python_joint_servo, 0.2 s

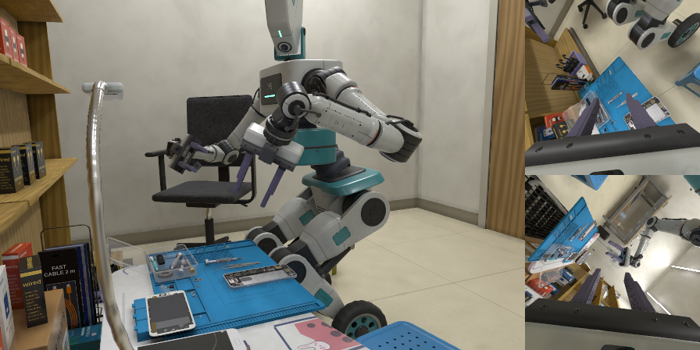R joints 34 24 -43 90 -60 60 -20, 422 83 239, -15 99 -5, -56 -4 83, 56. L joints -18 58 36 108 96 -96 64, 356 406 182, 22 -51 -83, -80 40 -46, 62. Torso joints 113. Camera 631 1286 373, -32 -93 -16, -94 33 -3
right.servo_j([0.587, 0.412, -0.754, 1.575, -1.053, 1.044, -0.357])
right.gripper.move(0.056)
left.servo_j([-0.322, 1.018, 0.626, 1.888, 1.667, -1.680, 1.120])
left.gripper.move(0.062)
torso.move(0.113)

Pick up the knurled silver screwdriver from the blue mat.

right.servo_j([0.563, 0.377, -0.797, 1.580, -1.070, 0.959, -0.249])
right.gripper.move(0.048)
left.servo_j([-0.267, 1.098, 0.511, 1.940, 1.607, -1.635, 1.013])
left.gripper.move(0.055)
